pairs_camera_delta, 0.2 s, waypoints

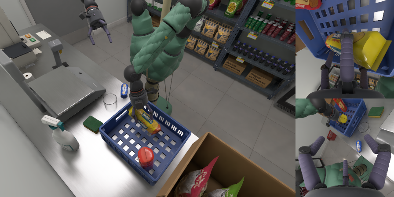R -222 -297 818, 37 93 1, -92 37 -9, 102. L -20 94 808, 18 82 55, -89 -11 45, 75. Camera 832, 8 -61 -79

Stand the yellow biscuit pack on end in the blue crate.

R: position x=+0 y=+0 z=+0 rotation rx=-0.1 ry=+0.0 rz=+0.1 | L: position x=-20 y=-12 z=-14 rotation rx=+3.9 ry=-18.9 rz=+5.4 grip=-19
